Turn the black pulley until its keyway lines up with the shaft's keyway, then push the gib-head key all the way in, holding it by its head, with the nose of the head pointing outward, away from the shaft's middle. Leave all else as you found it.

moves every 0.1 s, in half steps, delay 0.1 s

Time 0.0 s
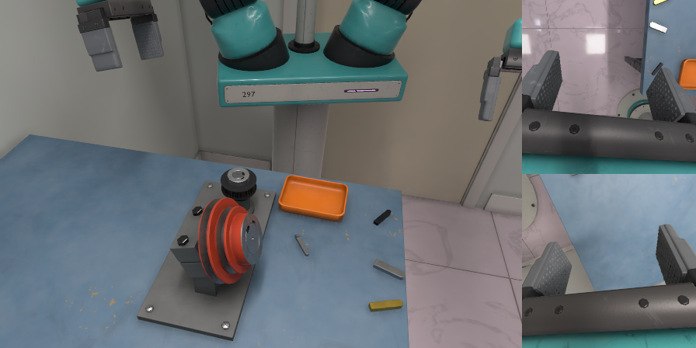C541 R454567385518593467469473409094 L580569348488585449408509537094

hold
R502502498498502498500
R506502497497506492500
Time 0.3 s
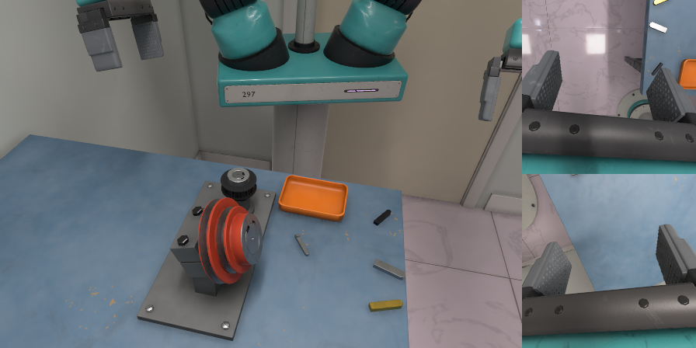C541 R454567385518592467469473409094 L580569348488585449408509537094

R515506492496512483500
R521510488495520477500
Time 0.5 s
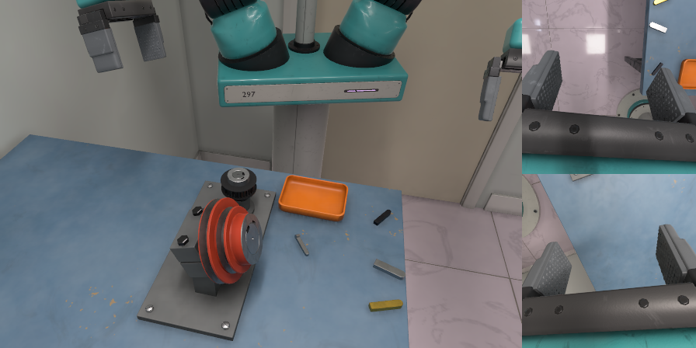C541 R455568385521591465465473410094 L580569348488585449408509537094

R526512485493524473500
R528512483493526473500
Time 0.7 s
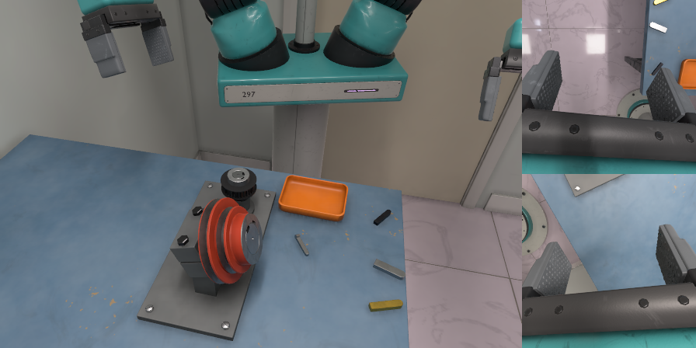C541 R457569383526588461455475414094 L580569348488585449408509537094

R530514481493526473500
R530516483495528475500
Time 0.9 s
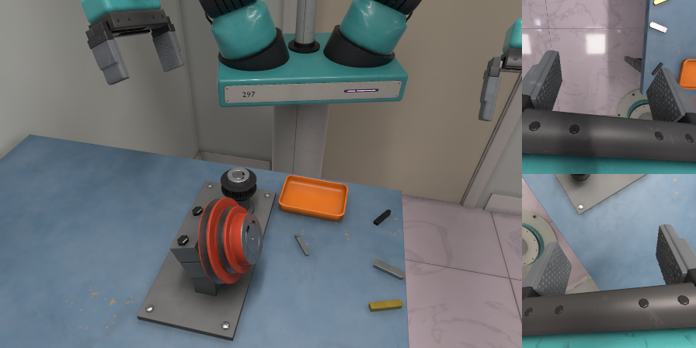C541 R460570381531584456444478420094 L580569348488585449408509537094

R530516481495530475500
R533516480495530477500
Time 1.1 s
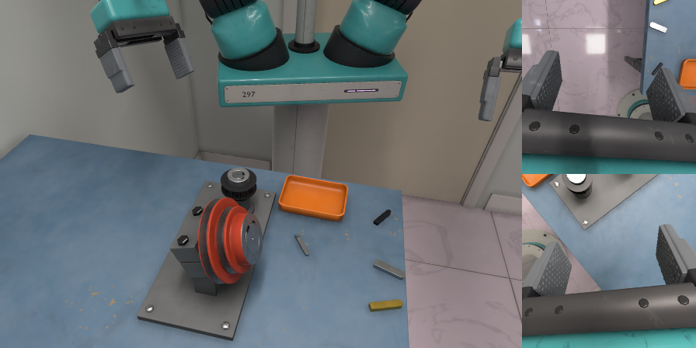C541 R464572380534580450434482427094 L580569348488585449408509537094

R535518480496530479500
R535520480498532482500
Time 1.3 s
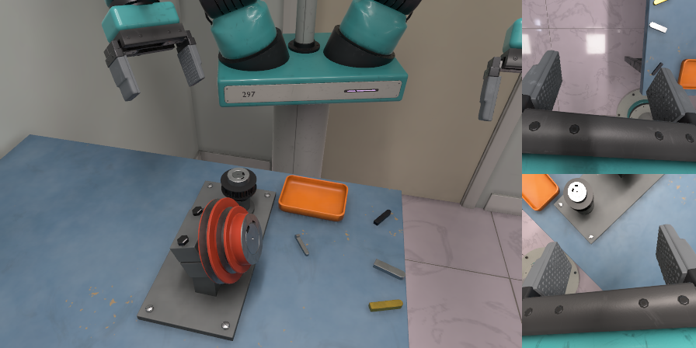C541 R467574377534576445425487435094 L580569348488585449408509537094

R533520480500534484500
R533522480500534486500
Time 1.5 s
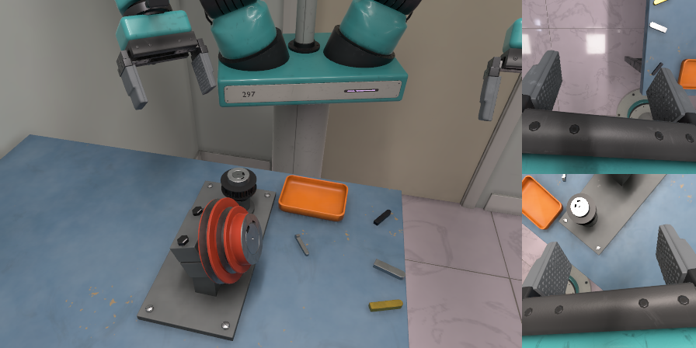C541 R471576375532574440417492445094 L580569348488585449408509537094

R533522480501534488500
R530522481505536489500
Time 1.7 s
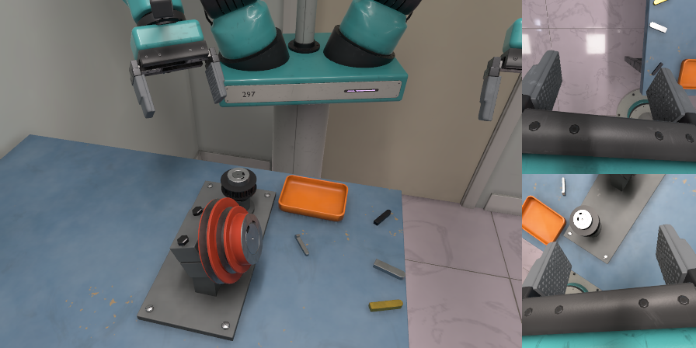C541 R475579373528572436410497457094 L580569348488585449408509537094

R528522481507536491500
R528524483509536493500
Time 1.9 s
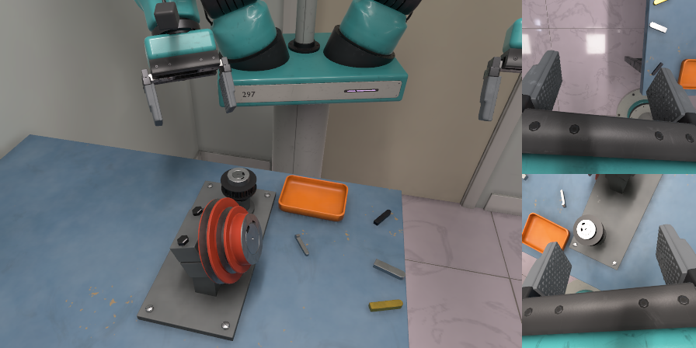C541 R478581371522572434405501470094 L580569348488585449408509537094

R526526485509536495500
R524524487510536497500
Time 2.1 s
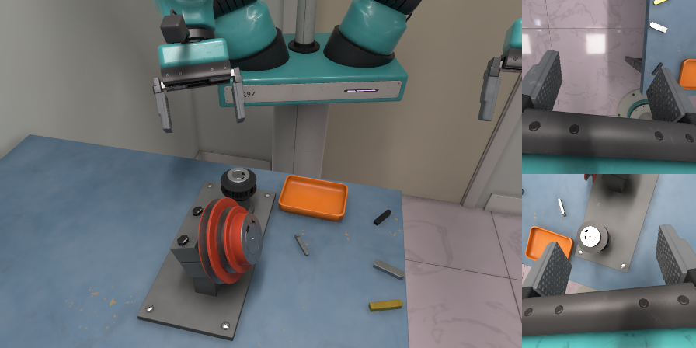C541 R481584369514574434402504483094 L580569348488585449408509537094

R521524488512536497500
R517524490512536497500
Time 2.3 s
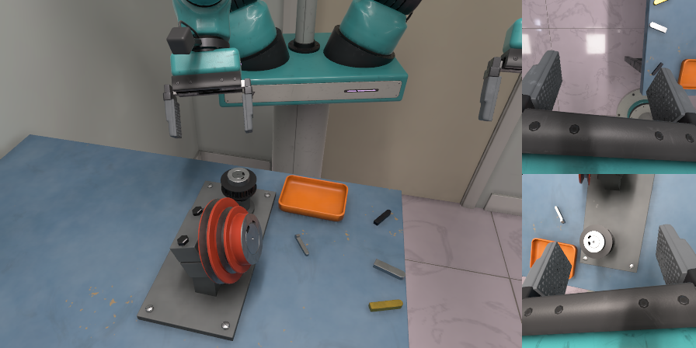C541 R483587367506577436400506497094 L580569348488585449408509537094

R517524492514536498500
R515522492516534498500
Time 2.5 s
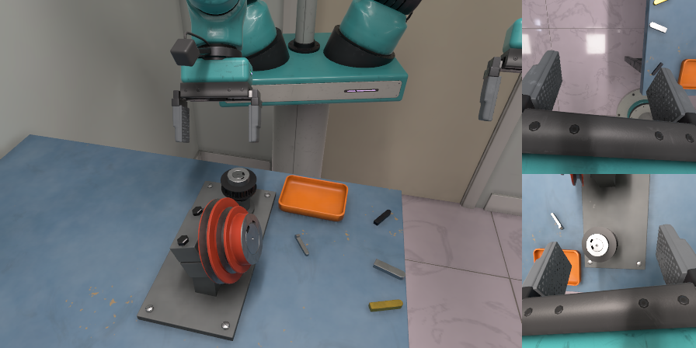C541 R485590366498580440401506511094 L580569348488585449408509537094

R513522493517532496500
R510522497517534496500
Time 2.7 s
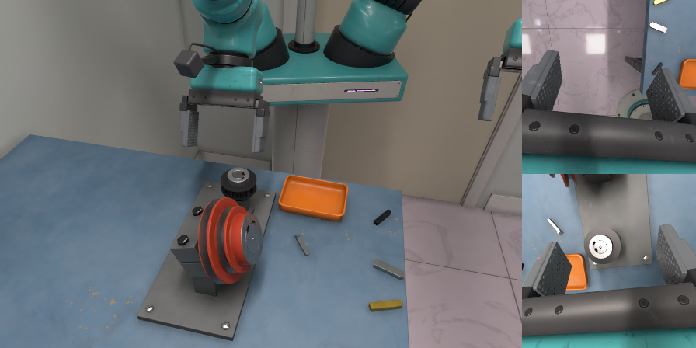C541 R487592365492583446403506525094 L580569348488585449408509537094

R508522499519534496500
R506520499521532496500
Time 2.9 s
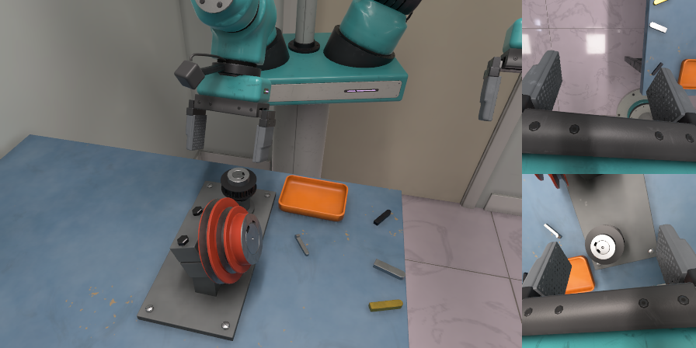C541 R488594365486587453407506537094 L580569348488585449408509537094

R504518500521530496500
R502516502519528496500
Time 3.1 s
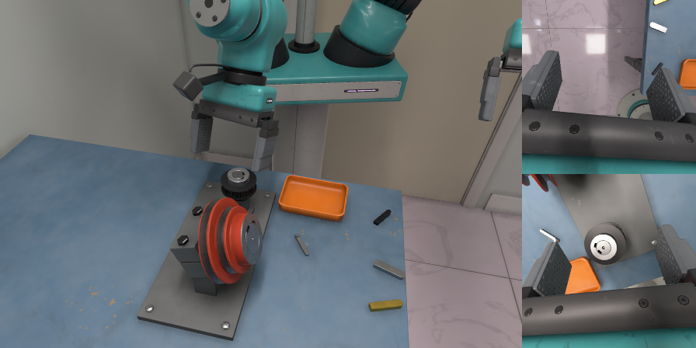C541 R488596365482591462413504549094 L580569348488585449408509537094

R502514502517522496500
R502508502511514495500
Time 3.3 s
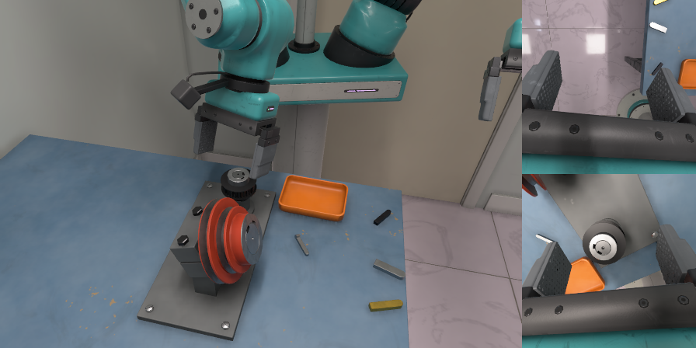C541 R489598365480593470418501557094 L580569348488585449408509537094

R500504502506508499500
hold
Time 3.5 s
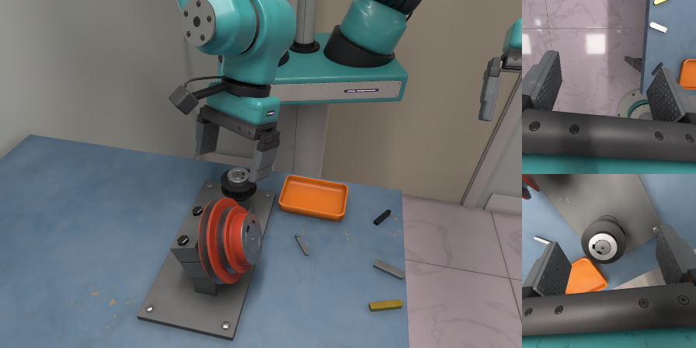C541 R489599366480594474421500561094 L580569348488585449408509537094

hold
hold
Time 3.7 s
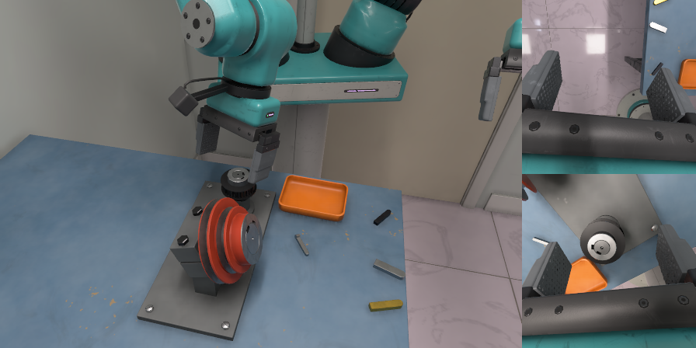C541 R489599366480595475421500562094 L580569348488585449408509537094

R502506496500500498491
R505516494500500500479
R507528493
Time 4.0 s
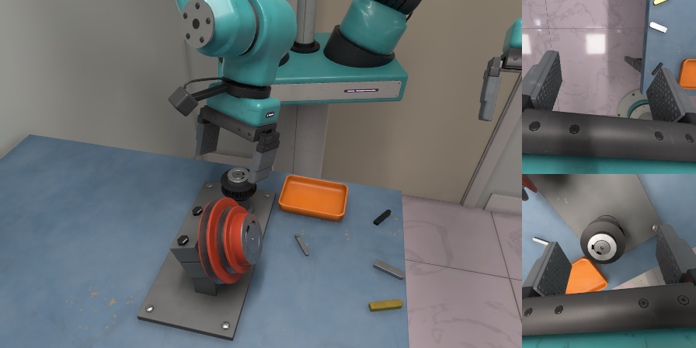C541 R489599366480595475421500562090 L580569348488585449408509537094

R511536493498500500485
R507538495
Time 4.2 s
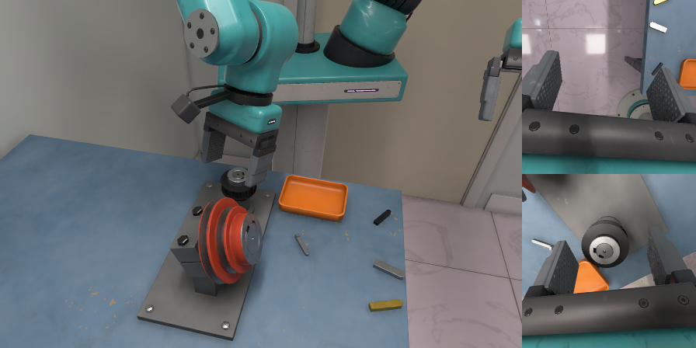C541 R490602365480595475421500562073 L580569348488585449408509537094

R504534496500500500482
R502526498
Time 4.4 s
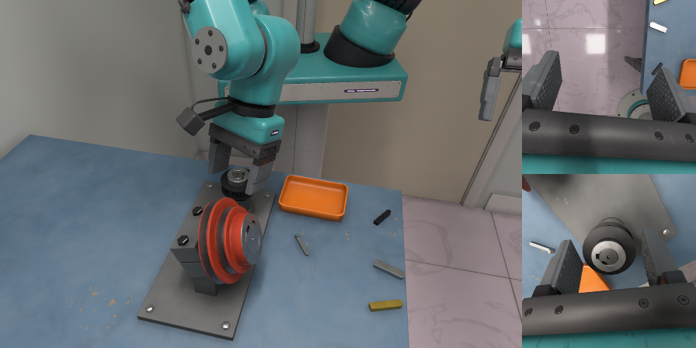C541 R491606364480595474421500562066 L580569348488585449408509537094

R502516500
hold
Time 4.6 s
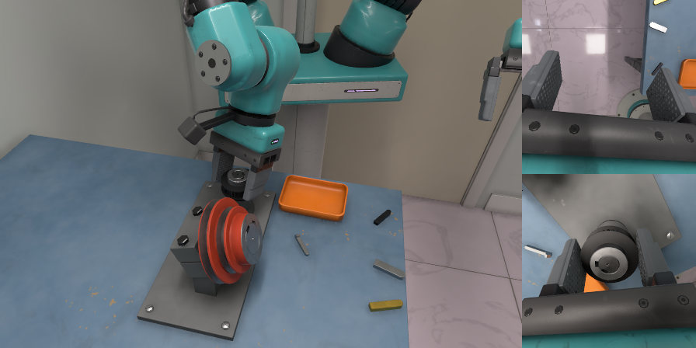C541 R491609364480595474421500562055 L580569348488585449408509537094

hold
R502514500500494500491
R502512500500486500500
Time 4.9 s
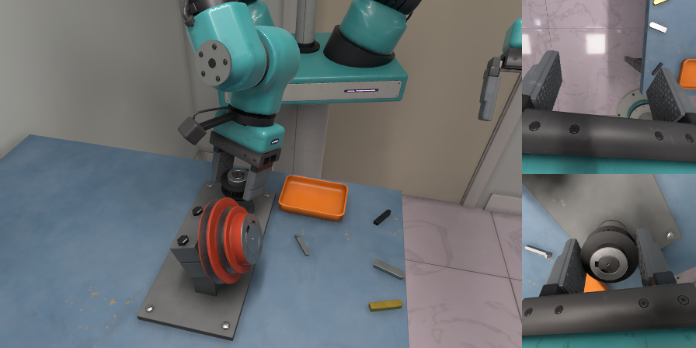C541 R491609364480595474421500562055 L580569348488585449408509537094

R502514500500476500500
R504514498500470498500
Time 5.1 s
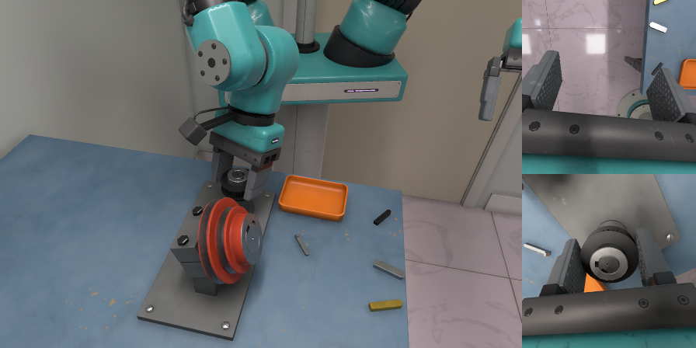C541 R491609364481594473419500558055 L580569348488585449408509537094

R504514498500466498500
R504514498500464498500
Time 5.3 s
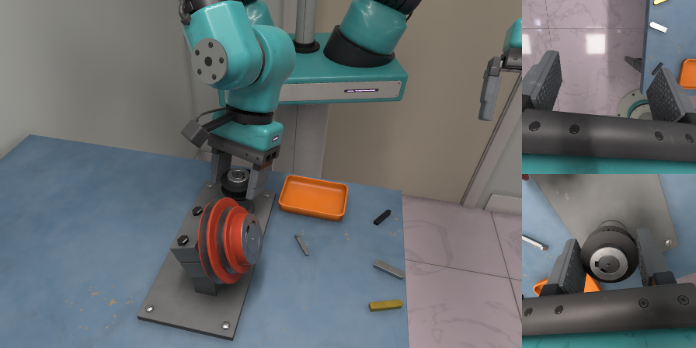C541 R491609364484594471413500549055 L580569349488585449408509537094

R504512498500464498500
R504512498500464498500
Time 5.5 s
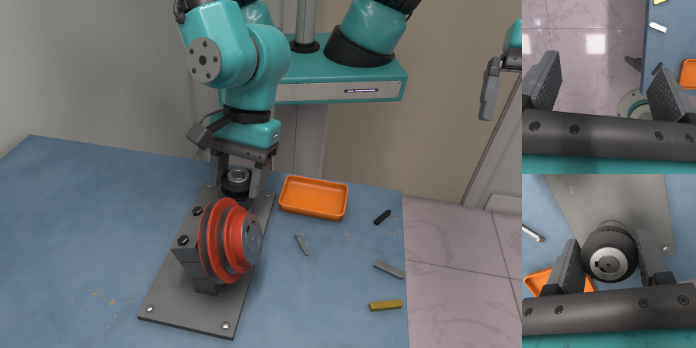C541 R491609364488594469407500537055 L580569348488585449408509537094

R504512498500464498500
R506512499500464498500
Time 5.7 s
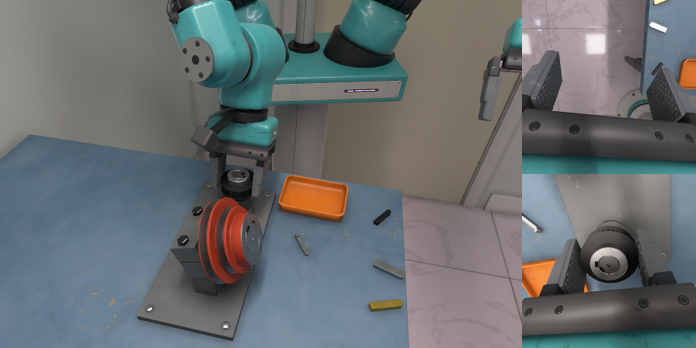C541 R491609364492594468403500524055 L580569348488585449408509537094

R506512499500464498500
R506512501500464498500
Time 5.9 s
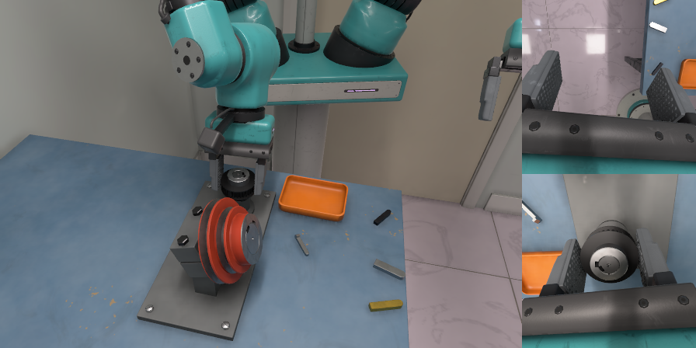C541 R491609364496594467401500511055 L580569348488585449408509537094

R506512501500464498500
R506512501502464498500
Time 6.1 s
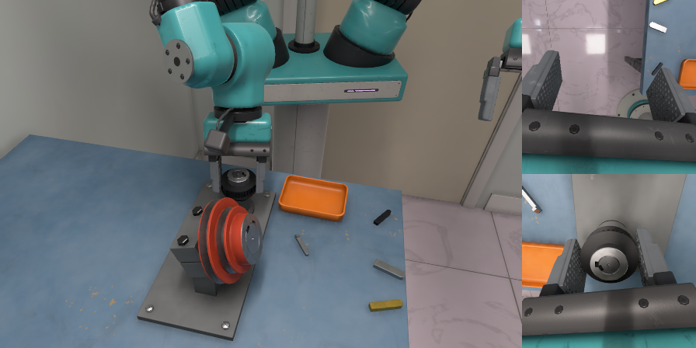C541 R492609364500594467400499498055 L580569348488585449408509537094

R506512501502464498500
R506512501500466498500
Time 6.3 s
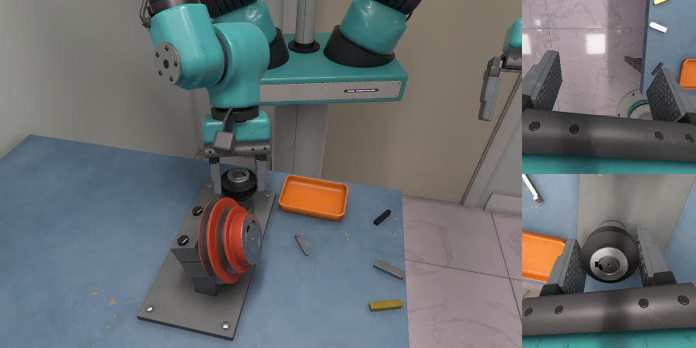C541 R492609364504594468401499485055 L580569348488585449408509537094

R506512501500468498500
R506512501500470498500
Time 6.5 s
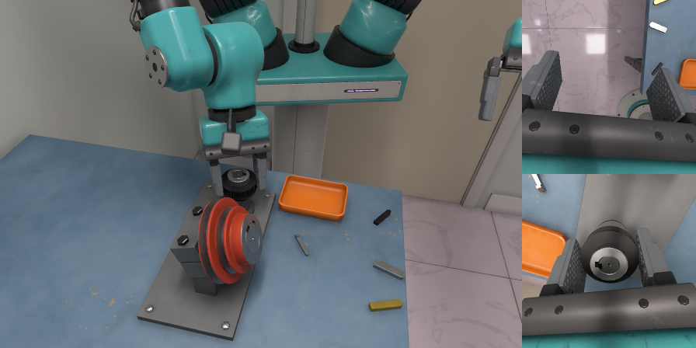C541 R492609364508595468404499473055 L580569348488585449408509537094

R506512501500478498500
R506512501500486498500
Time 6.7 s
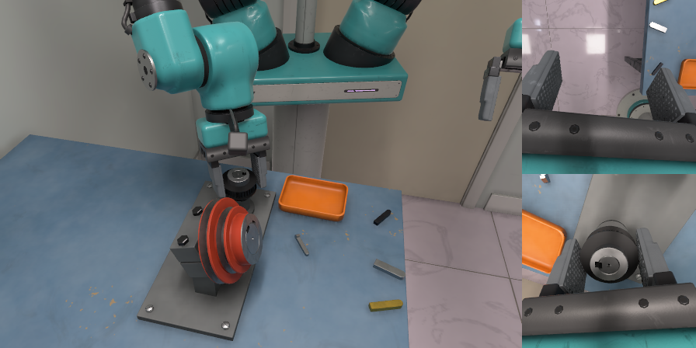C541 R492609364511595470407499462055 L580569348488585449408509537094

R506512501502492498500
hold
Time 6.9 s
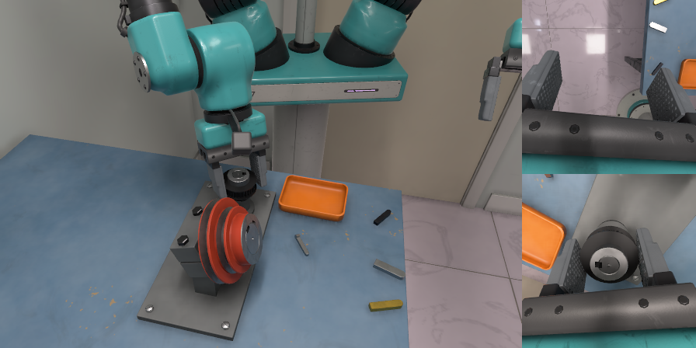C541 R492609364513595470410499457055 L580569348488585449408509537094

hold
hold
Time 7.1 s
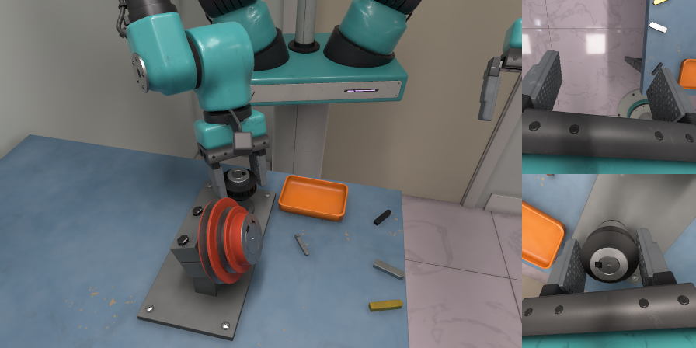C541 R492609364513595470410499456055 L580569348488585449408509537094

R506512501500500498525
hold
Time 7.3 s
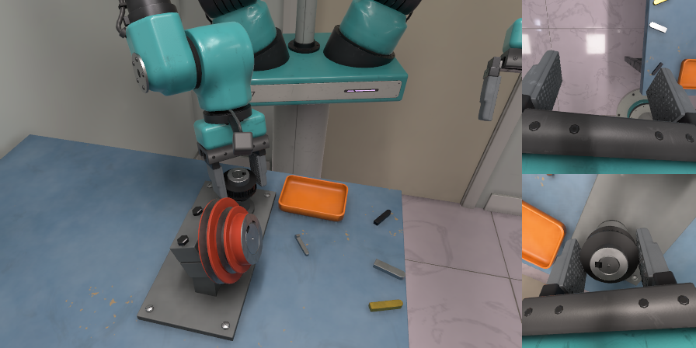C541 R492609364513595470410499456055 L580569348488585449408509537094

hold
R500500500500500498500
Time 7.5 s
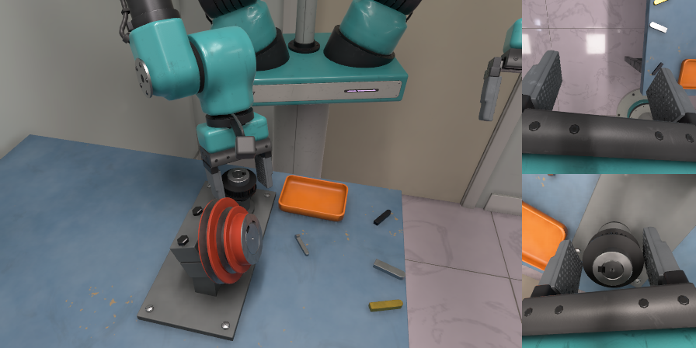C541 R493611364514595471410500456072 L580569348488585449408509537094

L500500500
hold
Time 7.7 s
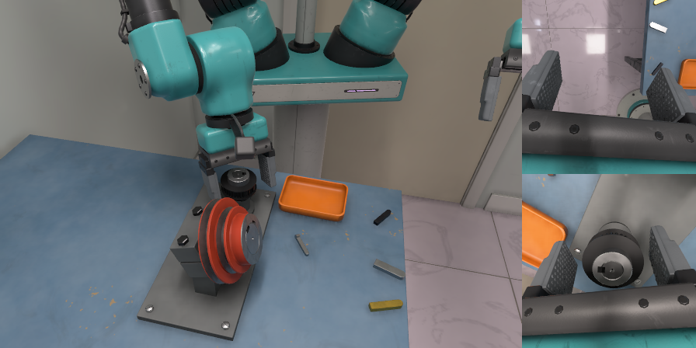C541 R493611364514595471410500456080 L580569348488585449408509537094

R500492500
R502476500 L500500500
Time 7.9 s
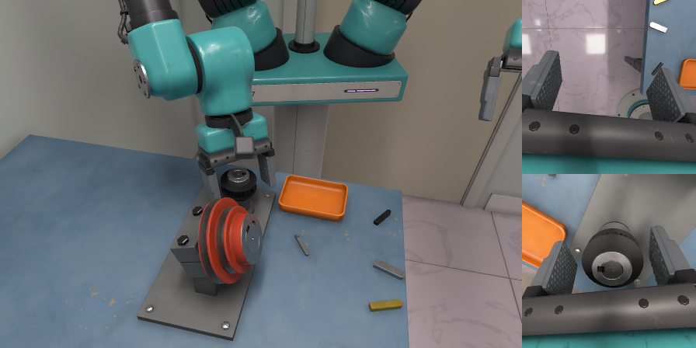C541 R493610364514595471410500456080 L580569348488585449408509537094

R508454497
R525430493496504498500
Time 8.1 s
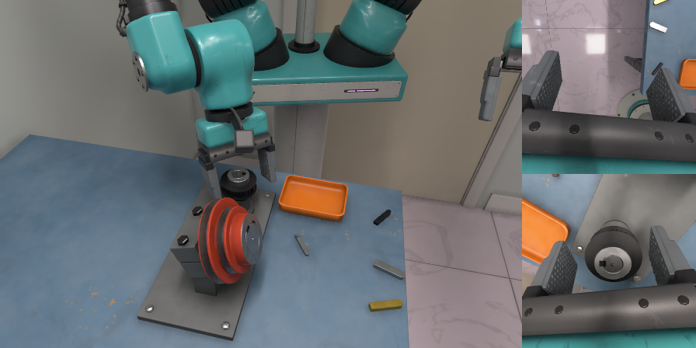C541 R493607364515594471410500456080 L580569348488585449408509537094

R546420489490510497500
R568436486487516494500
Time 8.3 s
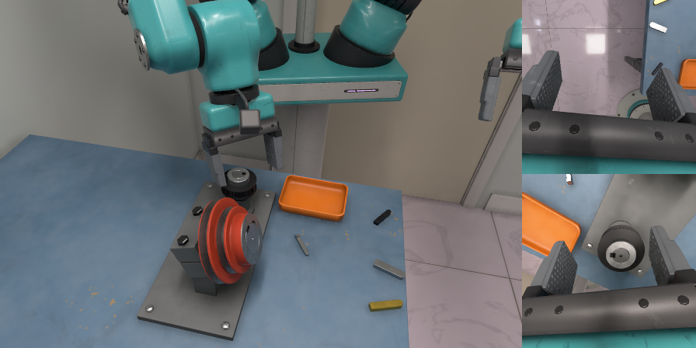C541 R497598363515594468409500458080 L580569348488585449408509537094

R585462479485520494482
R585490477485518494500
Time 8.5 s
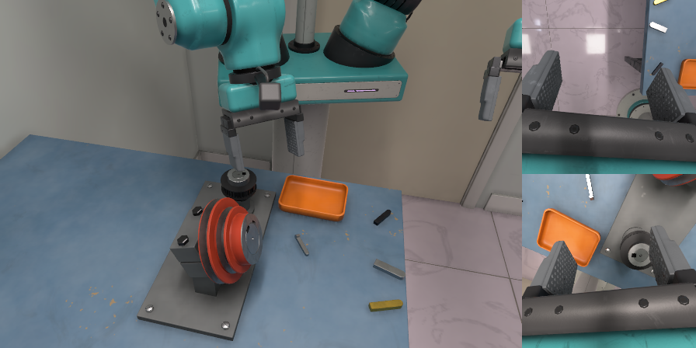C541 R505592361515591462406500465080 L580569348488585449408509537094

R581510477485516494469
R571524478486516496500
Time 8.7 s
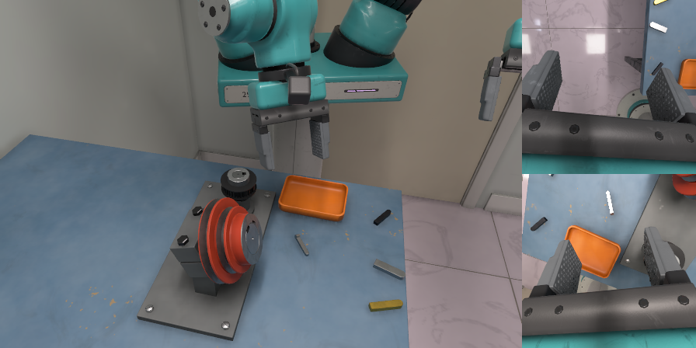C541 R514592359514589456404500471065 L580569348488585449408509537094

R563534481486516498476
R548542481486514496500
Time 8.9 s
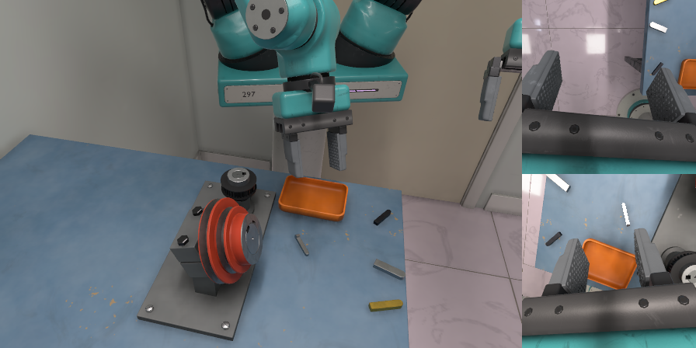C541 R522595356512586451403500476047 L580569348488585449408509537094

R534550484486514496500
R516556484486516498500
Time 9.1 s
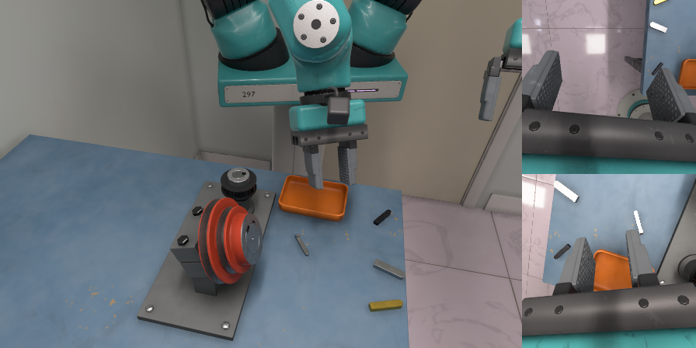C541 R527600354511584446402501481036 L580569348488585449408509537094

R498558486486516500500
R473558489488514501500
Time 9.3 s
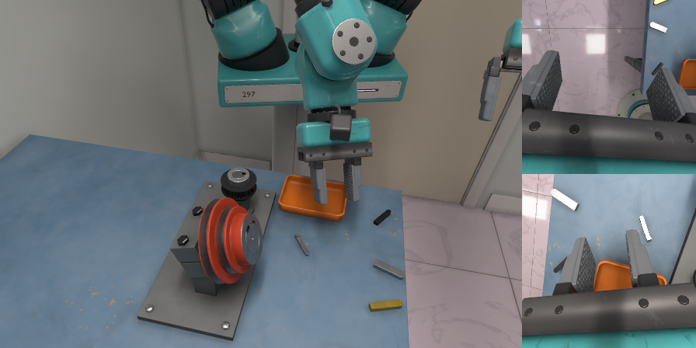C541 R528606352508581441401500487036 L580569348488585449408509537094

R463550492490512499500
R464534496494508499500
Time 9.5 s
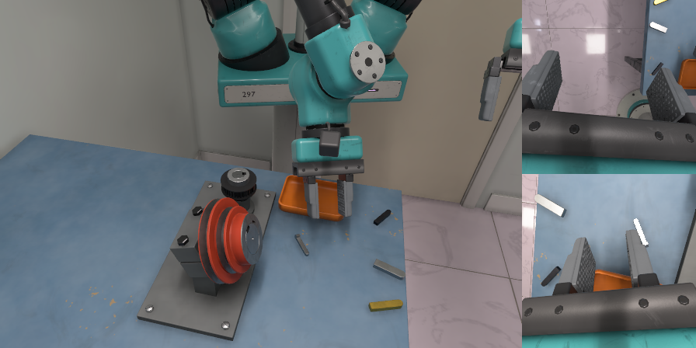C541 R525613351506578438400500491036 L580569348488585449408509537094

R474520499
R484510500
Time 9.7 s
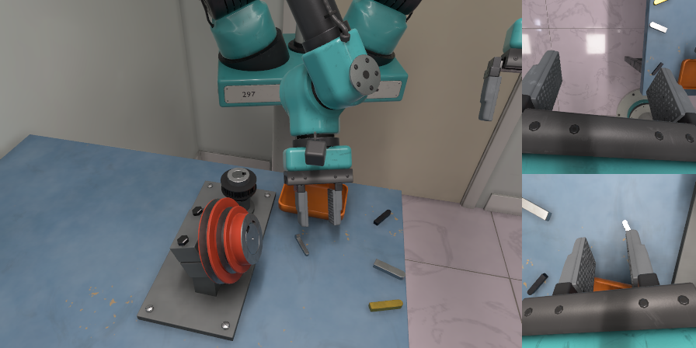C541 R521616351505577436400501493036 L580569348488585449408509537094

hold
hold
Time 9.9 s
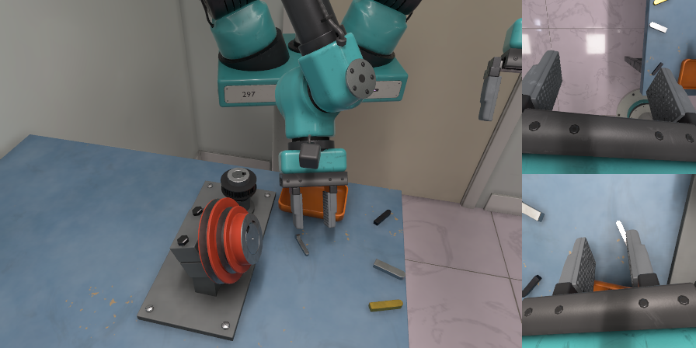C541 R520616351504577436400501494036 L580569348488585449408509537094

hold
R496504500
R492508497
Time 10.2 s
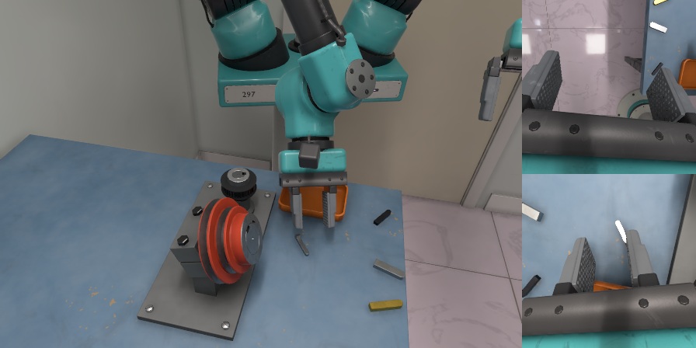C541 R520616351504577436400500494036 L580569348488585449408509537094

R488514497
R486516496
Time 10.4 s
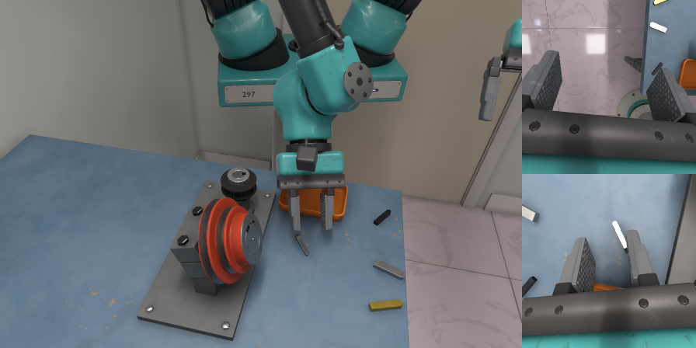C541 R519618350504577436400500494036 L580569348488585449408509537094

R491518495
R494516495
